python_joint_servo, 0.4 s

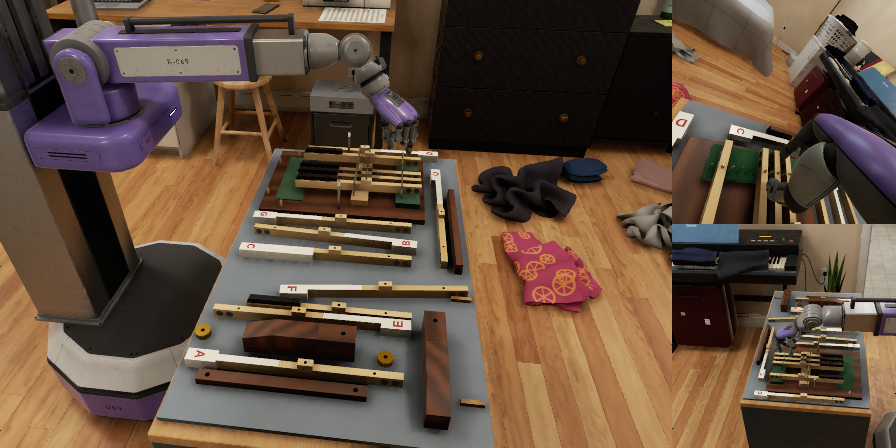R joints -5 92 86 -20 -60 36, 724 17 122, 1 2 -100, 90 -44 0, 14, tips 15 25 122, 15 70 123, 6 36 86, -9 31 78, -18 32 70. Torso joints 479. Base. Camera 697 -987 663, -9 79 -61, 99 12 0
arm.servo_j([-0.083, 1.603, 0.086, -0.342, -1.042, 0.631])
arm.gripper.move(0.014)
arm.move_thumb(0.015, 0.025, 0.122)
arm.move_index(0.015, 0.070, 0.123)
arm.move_middle(0.006, 0.036, 0.086)
arm.move_ring(-0.009, 0.031, 0.078)
arm.move_little(-0.018, 0.032, 0.070)
torso.move(0.479)
base.move(0.000, 0.000, 0.000)

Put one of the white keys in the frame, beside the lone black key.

arm.servo_j([-0.035, 1.595, 0.208, -0.611, -1.366, 1.263])
arm.gripper.move(0.013)
arm.move_ring(-0.008, 0.031, 0.077)
